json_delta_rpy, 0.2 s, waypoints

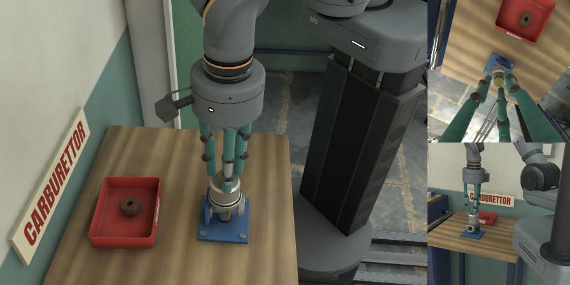R 546 191 129, 0 0 -100, 50 -86 0, 36. Base. Camera 808 557 619, -40 -61 -68, -83 55 0

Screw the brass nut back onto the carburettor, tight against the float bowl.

{"arm": {"position": {"x": 0.0, "y": 0.0, "z": 30.0}, "rotation": {"roll": 0.0, "pitch": 0.0, "yaw": 0.1}, "grip": 0.60}, "base": {"forward": 0.1, "left": -0.1, "turn_left": 0.0}}
